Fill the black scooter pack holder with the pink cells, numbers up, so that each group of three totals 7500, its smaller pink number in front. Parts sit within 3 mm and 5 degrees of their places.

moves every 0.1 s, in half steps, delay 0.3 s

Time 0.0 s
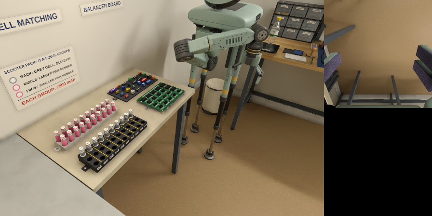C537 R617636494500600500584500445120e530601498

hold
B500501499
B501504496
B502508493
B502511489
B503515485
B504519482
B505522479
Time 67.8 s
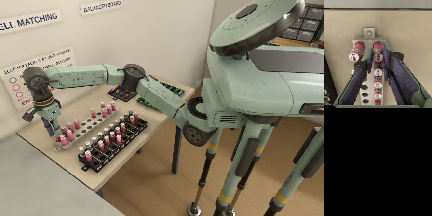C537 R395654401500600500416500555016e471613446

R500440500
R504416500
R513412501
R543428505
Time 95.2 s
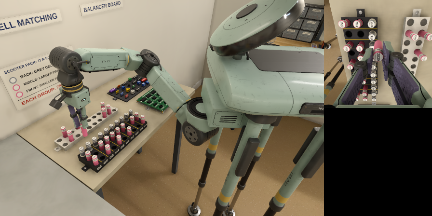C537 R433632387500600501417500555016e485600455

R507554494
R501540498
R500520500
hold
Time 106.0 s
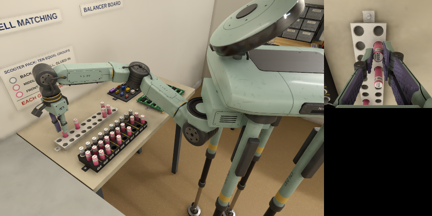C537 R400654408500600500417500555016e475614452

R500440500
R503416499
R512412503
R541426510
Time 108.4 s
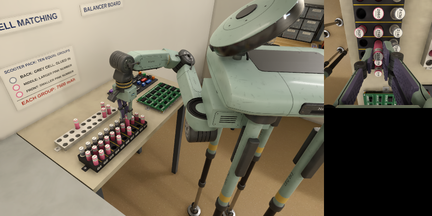C537 R466646422500600500417500555016e528610482

R499536502
R500538500
R500528500
R500514500500500500510
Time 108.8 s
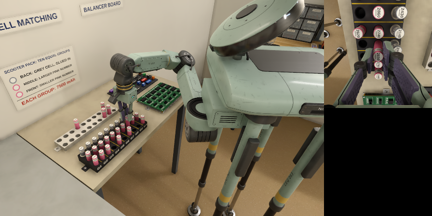C537 R466649422500600500417500555016e529611482

R500504500500500500506
hold
hold
hold
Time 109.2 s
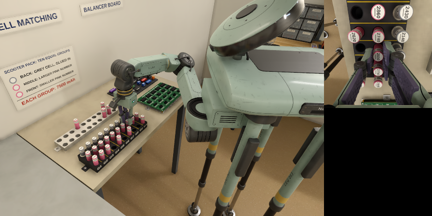C537 R466654422500600500417500555019e529614483

hold
hold
hold
R500472500
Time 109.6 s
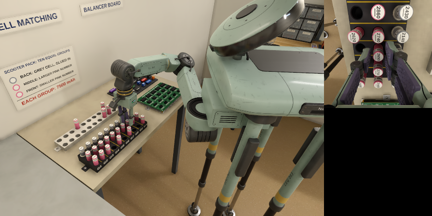C537 R466654422500600500417500555023e529614483

R495444502
R468444519
R440460540500500500505
R420480552
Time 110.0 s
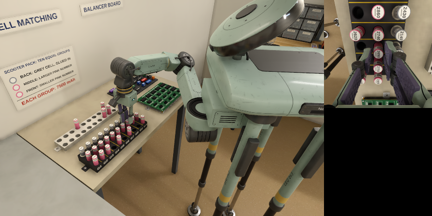C537 R465648422500600500417500555022e528611482

R414496556
R414508556
R417516555
R433524542
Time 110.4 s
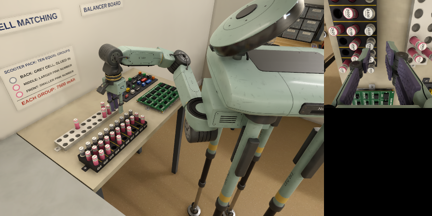C537 R452642431501600499417501555027e523610481

R454526529
R476516516
hold
hold
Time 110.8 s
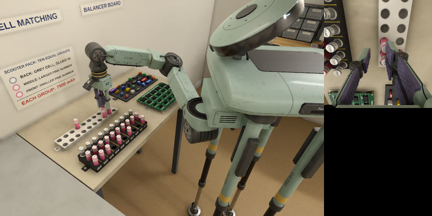C537 R435647442501600500417501555027e512613479

hold
R501524498
R501544498500500500485
R500536500e507506505
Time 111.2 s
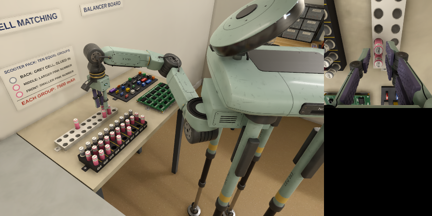C537 R435647442500600500417500555027e512614479

R500516500e509488499
hold
hold
hold
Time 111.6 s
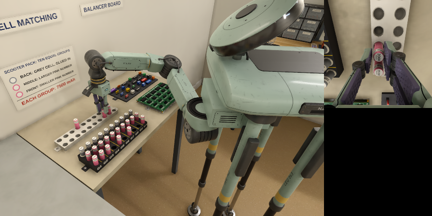C537 R435654442500600500417500555017e513616480

R500472500500500500495
R500440500
R502416496
R505412489
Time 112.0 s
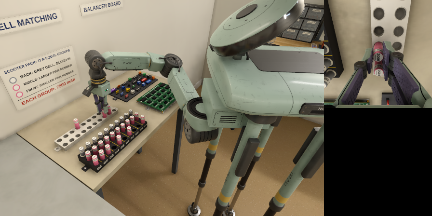C537 R435654442501600500417500555016e514614480

R514428460
R527450429
R536474413
R539488406
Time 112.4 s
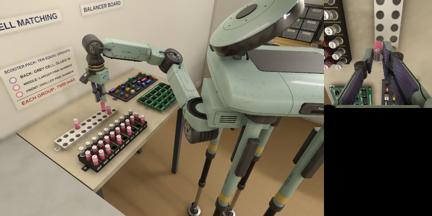C537 R435636440500600500417500555016e513607476

R538496408
R539500406
R540502404
R540506404e462500482
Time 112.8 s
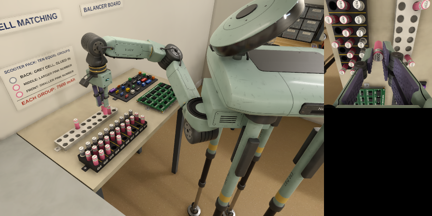C537 R444631419500600501416500555016e511599471

R537516411e457508483
R531528420e455514484
R523544445e455534494
R512560470e469540507
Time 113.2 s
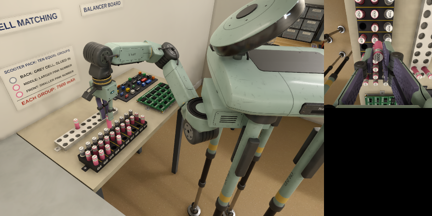C537 R452632400500600501416499555016e507597468

R504556491
R501538498
R500518500
hold
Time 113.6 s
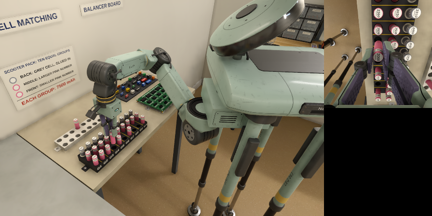C537 R456642390500600500417500555016e498602466

hold
R499510502
R499524502
R500536500
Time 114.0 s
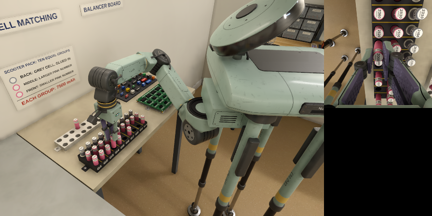C537 R456646390500600500417500555016e498604468

R500538500
R500528500
R500514500500500500510
R500504500500500500506
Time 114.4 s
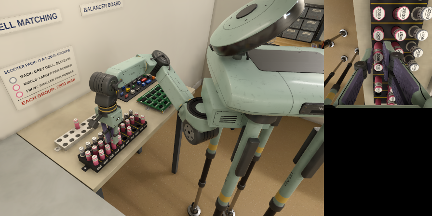C537 R456653390500600500416500555016e497607469

hold
hold
hold
hold
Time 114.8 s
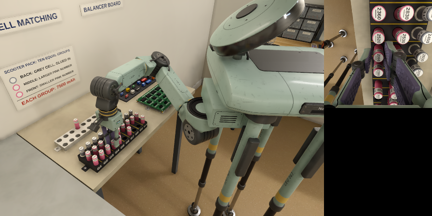C537 R456654390500600500416500555022e497608469

R500470500
R496444505
R470444520
R438458540500500500505
R424478549
R420492552
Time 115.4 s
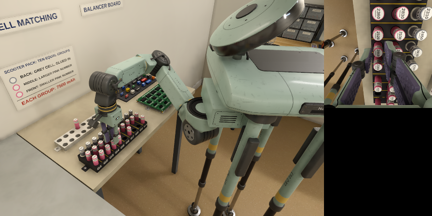C537 R455648390500600500416500555022e497606468

R420500553
R420504552
R420506552
R418508553
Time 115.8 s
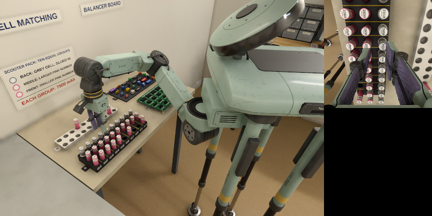C537 R438642401501600499417501555027e494607467

R419510551
R420512552
R438518541
R456524529
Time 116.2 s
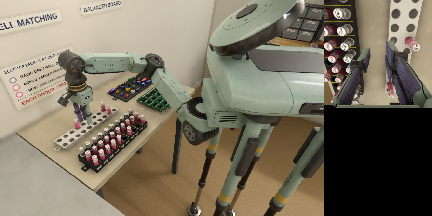C537 R423643411501600499417501555027e490609465

R476516516
hold
hold
hold
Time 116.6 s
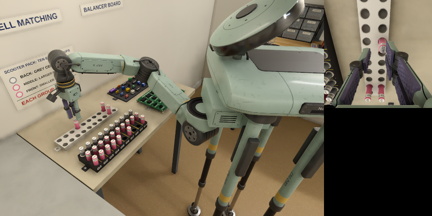C537 R410647420501600500417501555027e485612462

R500524500
R500544500500500500486
R500536500
R500516500
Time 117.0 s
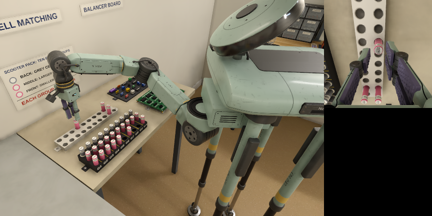C537 R409648421500600500416500555027e485613462

hold
hold
R500502500500500500494
hold
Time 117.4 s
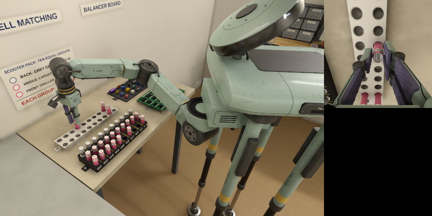C537 R409654421500600500416500555017e485616463

hold
R500472500
R500440500
R504416500
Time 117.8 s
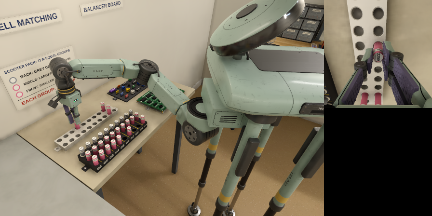C537 R409654421500600500416500555016e485616463

R513412499
R543428500
R575450503
R595472505
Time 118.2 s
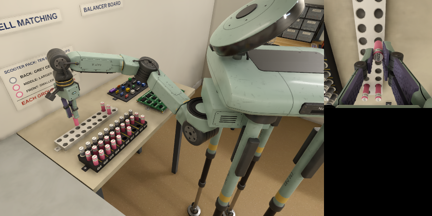C537 R409640421500600500416500555016e485608460

R604488504
R609496504
R606498505
R608500506
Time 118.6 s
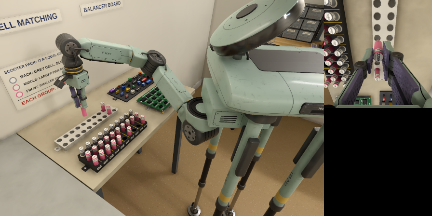C537 R423631421499600500416499555016e494604465

R609502504
R607504503
R606506505e597492522
R602514503e601492518
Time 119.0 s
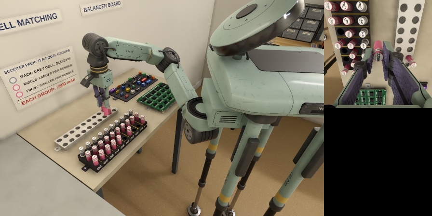C537 R446630422499600500416499555016e511605475

R592524503e582510516
R559546503
R532564500
R513556501
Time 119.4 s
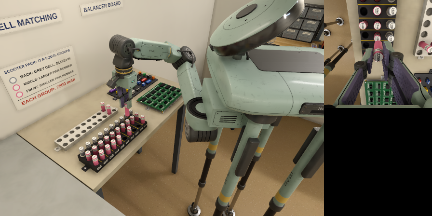C537 R469632423499600500416499555016e531605480

R504538500e516506502
R500518500e516492498
R500506500
hold
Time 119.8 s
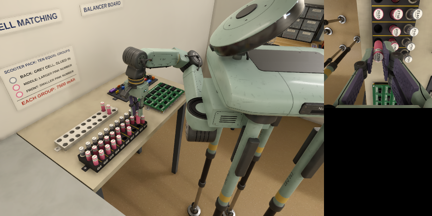C537 R478643423500600500416500555016e538611484

hold
R500510500
R500522500
R499534502
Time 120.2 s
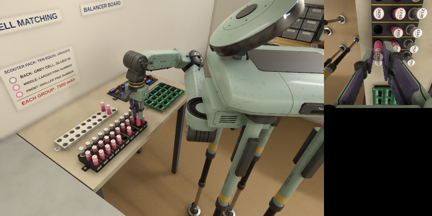C537 R478646423500600500416500555016e540610483

R499540502
R500530500
R500512500500500500510
R500504500500500500506
